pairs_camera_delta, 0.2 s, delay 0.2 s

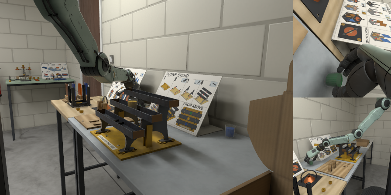R -30 44 1396, 57 77 28, -21 -19 96, 39, tips 19 26 149, 31 82 150, 8 85 150, -13 48 80. Base. Camera 329, 1 -98 -18

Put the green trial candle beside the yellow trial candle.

position x=+0 y=-10 z=-2 rotation rx=+0.0 ry=+0.2 rz=+0.1 grip=-18 thumb thumb_x=+1 thumb_y=+12 thumb_z=-2 index index_x=-1 index_y=-6 index_z=-1 middle middle_x=+0 middle_y=-6 middle_z=-1 ring ring_x=+0 ring_y=+0 ring_z=-5 | base forward=+0 left=+0 turn_left=+0.0
